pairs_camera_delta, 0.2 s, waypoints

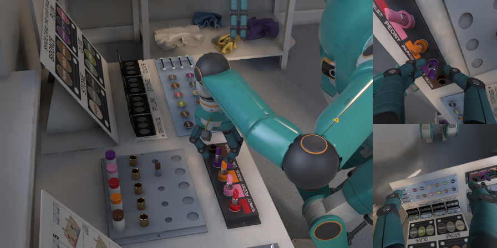R 124 -262 1282, 0 80 60, 0 60 -80, 126, tips 0 -75 146, 12 74 147, -12 74 147. L 69 72 1192, 7 78 62, -94 -15 30, 35, tips 0 24 146, 12 -25 146, -12 -30 146. Camera 816, 0 -80 -60

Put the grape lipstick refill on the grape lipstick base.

R: position x=+0 y=+0 z=+0 | L: position x=+0 y=+0 z=+0 rotation rx=+0.1 ry=+0.0 rz=+0.1 grip=+8 thumb thumb_x=+0 thumb_y=+4 thumb_z=+0 index index_x=+0 index_y=-7 index_z=+0 middle middle_x=+0 middle_y=+1 middle_z=+0
